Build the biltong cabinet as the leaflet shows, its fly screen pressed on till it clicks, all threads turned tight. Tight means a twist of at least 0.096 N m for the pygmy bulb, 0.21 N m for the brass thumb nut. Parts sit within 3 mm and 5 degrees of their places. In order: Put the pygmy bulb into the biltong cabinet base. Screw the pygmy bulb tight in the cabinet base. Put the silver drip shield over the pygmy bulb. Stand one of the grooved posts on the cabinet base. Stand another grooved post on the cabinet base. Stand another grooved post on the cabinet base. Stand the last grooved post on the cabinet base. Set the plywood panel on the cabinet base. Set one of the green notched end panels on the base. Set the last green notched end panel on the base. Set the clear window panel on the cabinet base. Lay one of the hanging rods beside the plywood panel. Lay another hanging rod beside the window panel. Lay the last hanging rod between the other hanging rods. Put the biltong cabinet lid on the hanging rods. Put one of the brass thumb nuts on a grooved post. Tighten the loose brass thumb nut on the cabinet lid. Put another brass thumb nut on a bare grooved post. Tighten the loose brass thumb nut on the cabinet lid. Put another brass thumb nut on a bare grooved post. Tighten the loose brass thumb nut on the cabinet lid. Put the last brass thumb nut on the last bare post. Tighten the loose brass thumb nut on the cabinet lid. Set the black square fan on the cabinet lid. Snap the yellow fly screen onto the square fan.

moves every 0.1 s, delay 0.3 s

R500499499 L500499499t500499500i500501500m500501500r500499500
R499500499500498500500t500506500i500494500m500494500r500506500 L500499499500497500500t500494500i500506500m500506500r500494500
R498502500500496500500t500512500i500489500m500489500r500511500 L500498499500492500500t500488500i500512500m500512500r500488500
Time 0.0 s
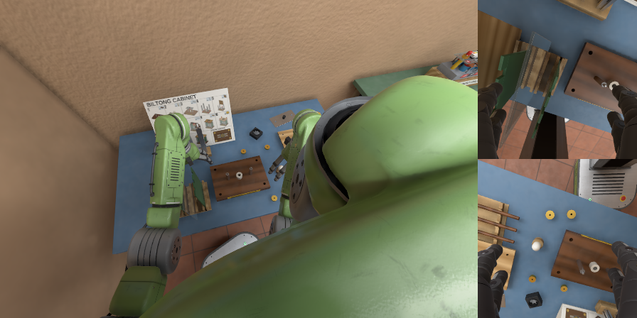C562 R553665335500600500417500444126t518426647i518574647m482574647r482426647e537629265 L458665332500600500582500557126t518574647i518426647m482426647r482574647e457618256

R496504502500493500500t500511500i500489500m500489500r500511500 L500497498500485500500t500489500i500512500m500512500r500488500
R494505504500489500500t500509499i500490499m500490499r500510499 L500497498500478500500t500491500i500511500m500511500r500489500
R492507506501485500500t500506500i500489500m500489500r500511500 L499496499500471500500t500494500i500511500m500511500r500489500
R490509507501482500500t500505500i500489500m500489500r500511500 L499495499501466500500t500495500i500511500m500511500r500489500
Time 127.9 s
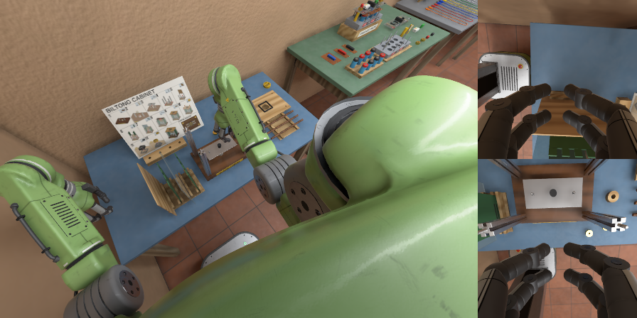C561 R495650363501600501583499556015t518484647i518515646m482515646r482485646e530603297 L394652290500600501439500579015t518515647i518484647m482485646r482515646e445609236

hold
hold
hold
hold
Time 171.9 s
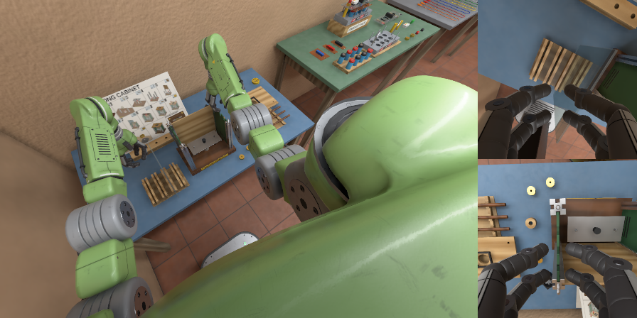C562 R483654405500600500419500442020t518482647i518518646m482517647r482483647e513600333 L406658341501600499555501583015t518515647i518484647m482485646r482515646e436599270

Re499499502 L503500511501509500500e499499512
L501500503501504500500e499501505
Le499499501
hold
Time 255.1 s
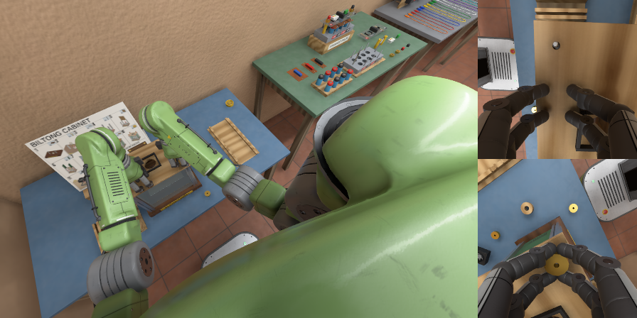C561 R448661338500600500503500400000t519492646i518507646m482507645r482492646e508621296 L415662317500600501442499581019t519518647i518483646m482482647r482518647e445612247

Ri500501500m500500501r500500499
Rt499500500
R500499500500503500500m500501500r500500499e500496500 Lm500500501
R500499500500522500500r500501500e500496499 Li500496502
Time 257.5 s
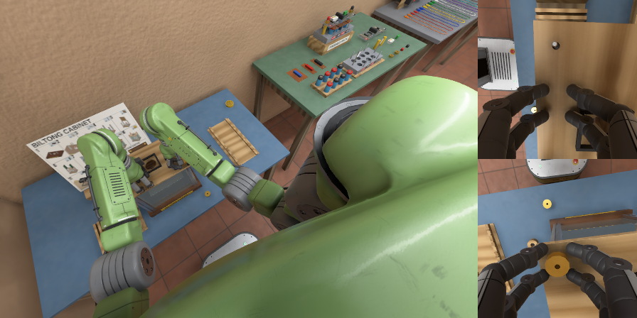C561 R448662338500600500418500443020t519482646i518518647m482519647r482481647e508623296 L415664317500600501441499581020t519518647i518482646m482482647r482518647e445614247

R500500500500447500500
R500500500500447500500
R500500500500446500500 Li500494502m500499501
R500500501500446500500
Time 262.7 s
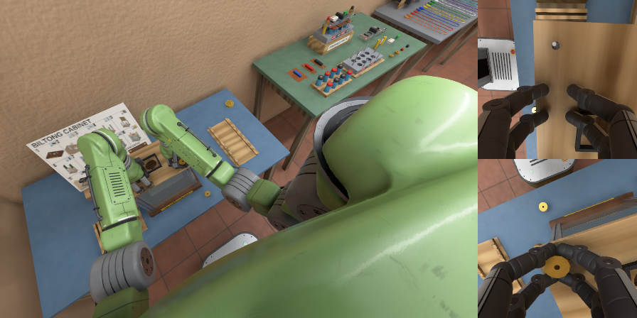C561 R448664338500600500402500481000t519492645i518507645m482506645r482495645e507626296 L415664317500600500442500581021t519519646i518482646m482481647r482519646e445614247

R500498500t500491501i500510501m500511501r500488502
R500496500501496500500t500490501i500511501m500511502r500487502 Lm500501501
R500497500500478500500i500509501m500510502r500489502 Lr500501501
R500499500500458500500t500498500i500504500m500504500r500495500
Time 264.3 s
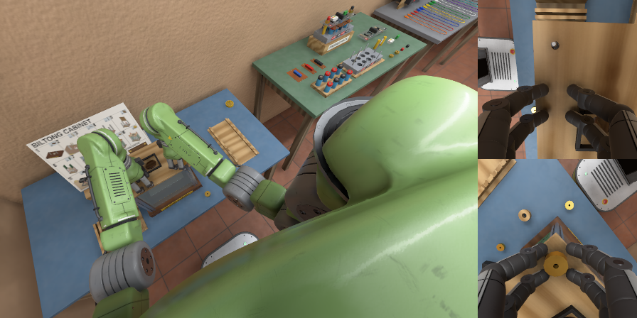C561 R448663338500600500502500400021t519481646i518518647m482518647r482481647e509620295 L415664317500600501442499581021t519519646i518482647m482482647r482518647e445614247

R499500500500447500500
R500500501500447500500 Lm500502501
R500500500500446500500 Li500493503
R500500501500446500500
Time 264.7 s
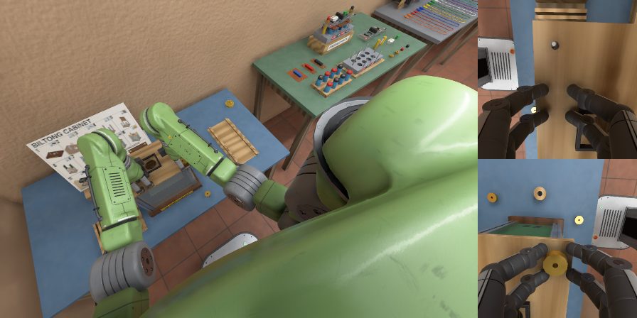C561 R448663338500600500572500431021t519481646i518518647m482518647r482481647e509617295 L415664317500600501442499581021t519519646i518482647m482481647r482518647e445614247

R500501500500447500500
R500500500500447500500
R499500500500447500500
R499500501500447500500 Lr500499500
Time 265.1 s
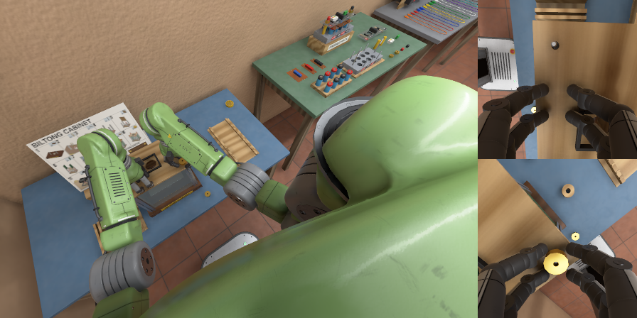C561 R448663338500600500600500502021t519481646i518518647m482518647r482481647e510613295 L415663317500600501442499581021t519519646i518482647m482482647r482519647e445614247

R500500501500447500500
R500500501499450500500t500502500i500497500m500497500r500503500
R500501500500468500500t500505500i500495500m500494500r500505500
R500502500500488500500i500495500r500505500
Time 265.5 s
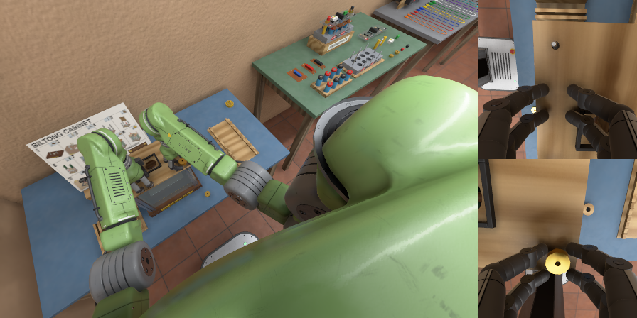C561 R448663338500600500569500572021t519481646i518518647m482518647r482481647e510610294 L415663317500600501442499581021t519519646i518482647m482482647r482519647e445614247

R500503500t500505500i500498500m500494500r500505500
R500503501t500505500i500500499r500505500
R500503500t500502499i500494498m500495498r500505498
R500504500t500505497i500488495m500491495r500509495
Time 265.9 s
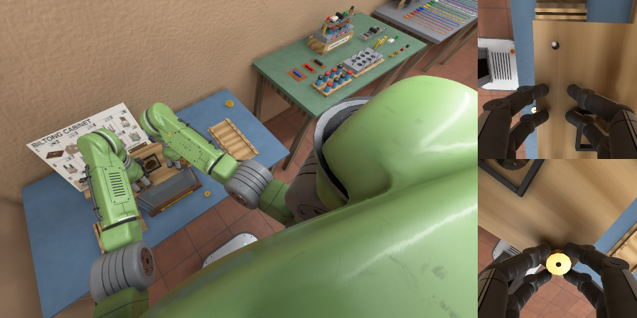C561 R448663338500600501528500596014t519485646i518515647m482514647r482485647e511608294 L415663317500600501442499581021t519519646i518482647m482482647r482519647e445614247

Rt500508495i500483493m500486493r500513493
Rt500510496i500482493m500485493r500514494 Lr500499499
Rt500510496i500483493m500485493r500514494 Li500492502m500502500
hold
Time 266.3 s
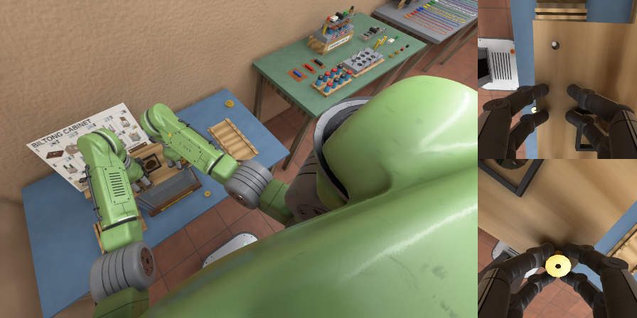C561 R448664338500600501528499596008t519489645i518513646m482508645r482492645e511608294 L415664317500600501442499581021t519519646i518482647m482482647r482519647e445614247

R500501500500504500500m500485493
R500501500500522500500i500485493 Li500492503r500501501
R500501499500542500500r500512494 Lt500499500i500496502r500499500
R500501499500551500500 Lt500495499i500507499m500508498r500493498
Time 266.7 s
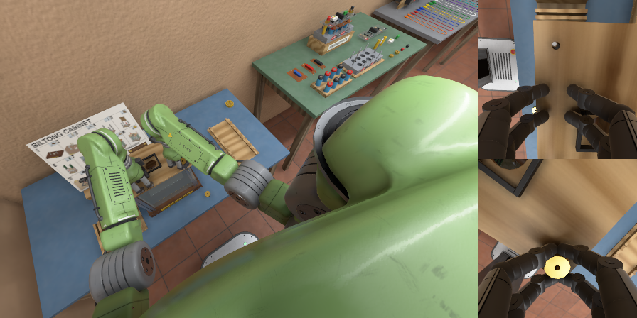C561 R448664338500600501529500596000t519493644i518507644m482505644r482496643e511609294 L415664317500600500442500581020t519518646i518482646m482482646r482517646e445614247

R500501500499553500500 Lt500490497i500514495m500515495r500486495
R500501500500554500500 Lt500489496i500516494m500517494r500485494
R500501500500554500500 Lt500494498i500509497m500507497r500493497
R500501500500554500500 Lt500508504i500489504m500489504r500511504
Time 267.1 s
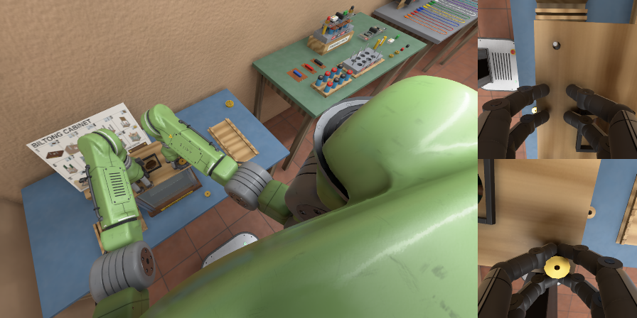C561 R448664338500600500577500563000t519493644i518507644m482505644r482496643e511611294 L415664317500600500442500581017t519516646i518484646m482485645r482514645e445614247

R500501500500554500500 Lt500511505
R500501500500553499500 Lt500512505m500489504r500511504
R500501500500553499500 Lt500511504i500491503m500490503r500509503
R500501500500554500500 Lt500511504i500491503m500490503r500509503
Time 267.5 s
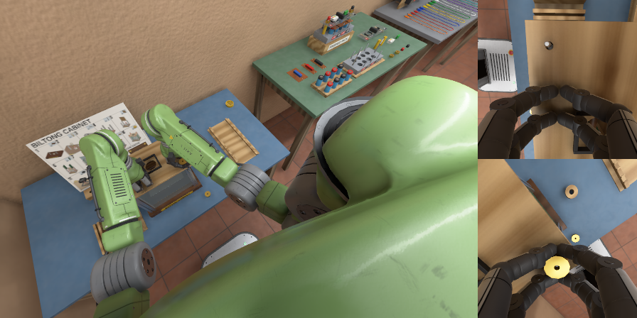C562 R448664338499600500599501489000t519493644i518507644m482505644r482496643e511615294 L415664317499600501442498581004t519511643i518491643m482491643r482509643e446614246

R500501500500554500500 Li500490503m500490503r500509503
R501501500499553500500t499508497i500487494m500488494r500511495 Lt499511505i500490504m500490504r500509504
R500501500500553500500t499509496i500486493m500486493r500512494 Lt499512504i500490504m500490504r500509503
R500501501500554500500r500513494 Lm500490504r500509503
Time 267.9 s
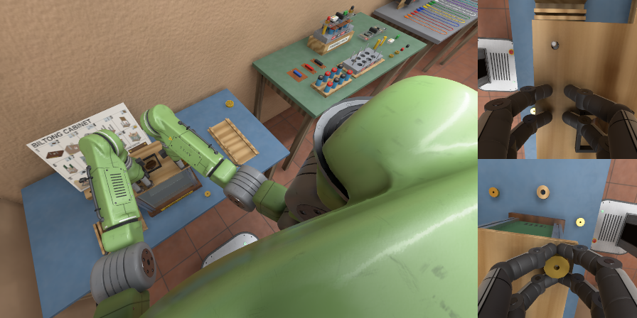C561 R448664338500600501563501422000t519493644i518506644m482504644r482496644e509618295 L415664317499600501442498581013t519515645i518486645m482486645r482515645e445614246

R500501500500554500500i500485493 Lt500511503i500491503
R501501500500554500500
R501501500500553500500 Lm500491503
R500501500500553501500 Lt500508502i500491503
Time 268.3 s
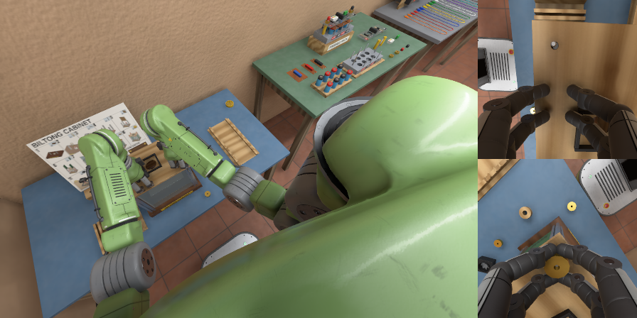C561 R448664338500600501490501401000t519493644i518506644m482505644r482496644e509621295 L415664317499600501441498581020t518519647i518483646m482483646r482518647e445614246

R500501501500554501500 Lt500507502
R501501500499554500500 Lm500490503r500506502
R500501500499553500500 Lt501506502
R500501500500554500500
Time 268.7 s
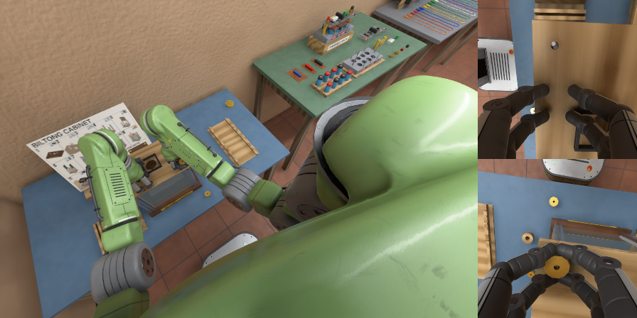C561 R448664338500600501423501437000t519493644i518506644m482505644r482496644e508625296 L415664317499600501442498581021t518520647i518483646m482483646r482519647e445614246

R500501500501550500500 Lt501505502i500491503r500506502
R500500500501532500500t500505498i500492496m500492496r500506496 Li500491503
R500499500500512501500t500496501i500503500m500504500r500495501
R500498500t500490502i500511502m500512502r500487502 Lt500504501m500490503r500506502
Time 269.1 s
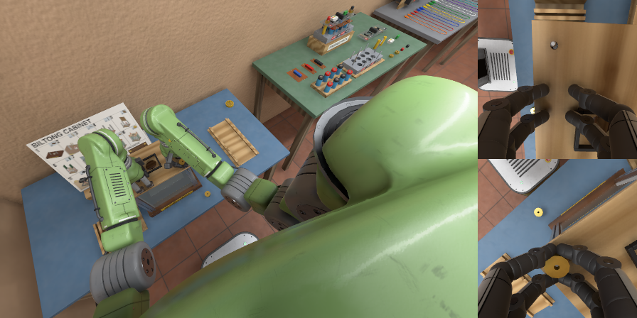C561 R448664338501600500400501510000t519493644i518506644m482505644r482496644e507627297 L415664317499600501442498581022t518520647i518482646m482482646r482518647e445614246

R500496500500496500500t499489502i500512502m500513502r500486502
R500496500500478500500t499490502i500511502m500512502r500486502 Lt500503501
R500499499500459500500t500497501i500506501m500506501r500493501
R500500500500449500500i500501500m500501500r500499500
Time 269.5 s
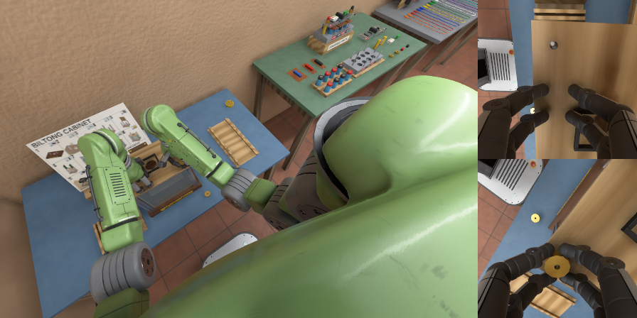C561 R448664338500600500404500528010t519487646i518512645m482511645r482489645e507628297 L415663317499600501442498581022t519520647i518482647m482482646r482518647e445614246

R500500500500447500500t500501500m500499500r500502500 Lt500502501
R500500500500447500500
R500500500500446500500i500499500 Lt500501500
R500500500500446500500
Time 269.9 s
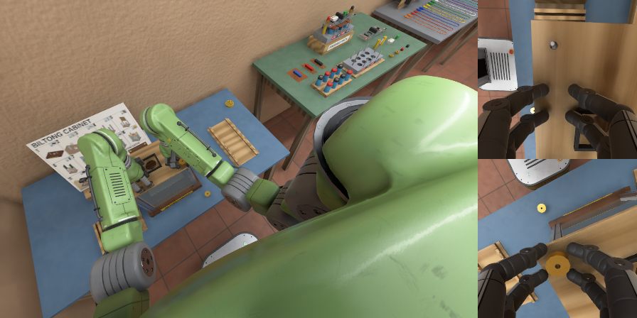C561 R448663338500600500405500469022t519481647i518519647m482519647r482480646e507626296 L415663317499600501441498581022t518520647i518482647m482482646r482518647e445614247

R500500500500447500500
R500500500500447500500 Lt501500500r500505501
R500500500500446500500 Lt500499500
R500500500500447500500
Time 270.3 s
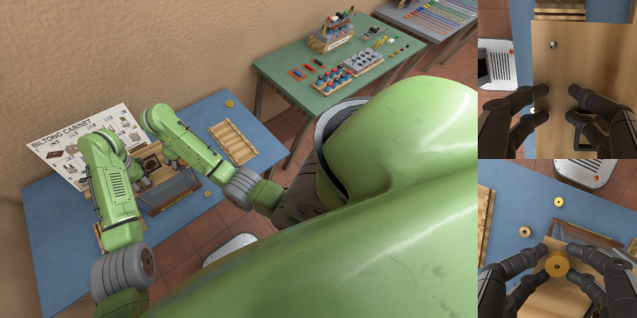C561 R448663338500600500454500411021t518481647i518518647m482518647r482482646e508623296 L415663317499600501441499581022t518520647i518482647m482482646r482518647e445614247

R500500500500447500500
R500500500500447500500 Lt500499500
R500500500500447500500 Lt500498500
R500500500500447500500 Lm500490504
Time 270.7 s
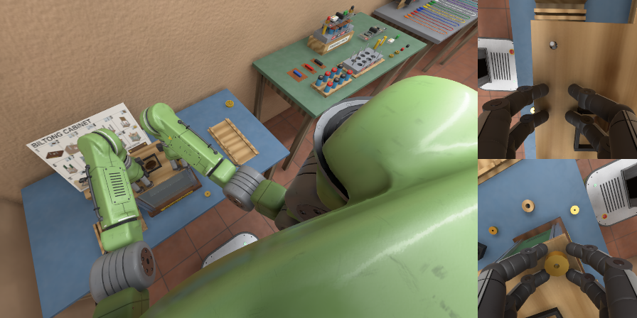C561 R448663338500600500531500405021t518481647i518518647m482518647r482482646e509620295 L415664317499600501441499581022t519520647i518482647m482482646r482518647e445614247

R500500499500447500500
R500500499500446500500 Lt500498499
R500500500500446500500
R500500500500447500500 Lt499498499
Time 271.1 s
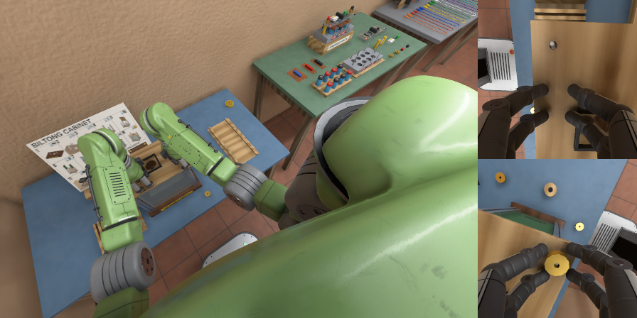C561 R448663338500600500589500454021t518481647i518518647m482518647r482482646e509617295 L415663317499600501442499581022t519519647i518482647m482482647r482518647e445614247

R500500500500447500500 Lt499500500
R500500500500447500500 Lt500501500m500490503
R500500500500446500500
R500500500500447500500
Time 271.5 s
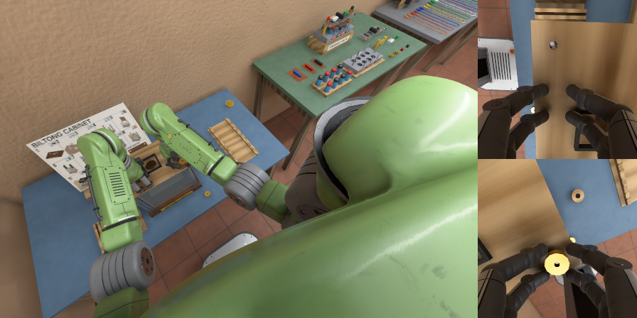C561 R448663338500600500595500531021t518481647i518518647m482518647r482482646e510613294 L415664317500600501442499581019t518517646i518482647m482482647r482518647e445614247

R500500500500450500500t500503500i500497500m500497500r500502500
R500501500500469500500t500506500i500495500m500495500r500504500
R500501500500488500500i500495500m500495500r500504500
R500502500t500506500i500495500m500495500r500504500
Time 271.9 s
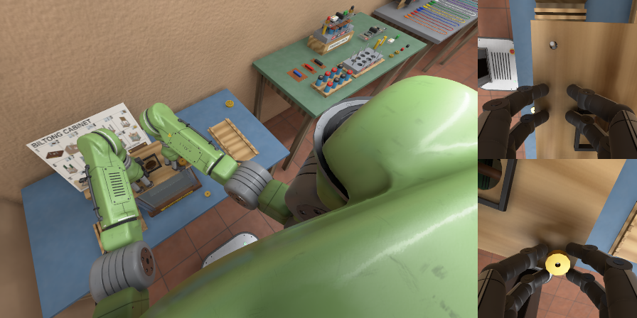C561 R448663338500600500546500589021t518481647i518518647m482518647r482482646e510610294 L415664317500600501442499581021t518518646i518482647m482482647r482518647e445614247

R500503500i500495500m500495500r500504500
R500504500t500501500i500498500m500499500r500501500
Rt500506497i500491496m500492496r500508497
R501505500t500512495i500484493m500485493r500515494 Lr500504501
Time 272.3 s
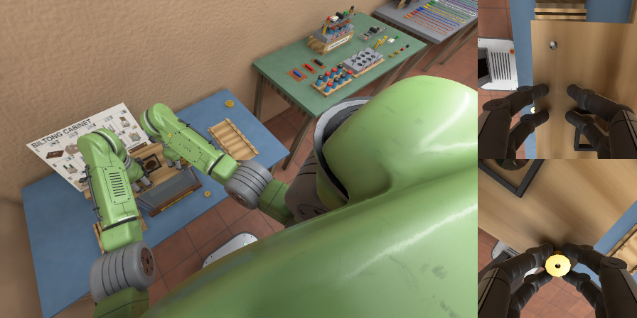C561 R448663338500600501528500596009t518488647i518513647m482513647r482486646e511609294 L415664317500600501442499581021t518518646i518482647m482482647r482518647e445614247

Rt500514494i500480491m500481491r500519492
Rr500515493
Lm500489503
R501501500499504499500t500505498i500491496m500491496r500507497 L502511496
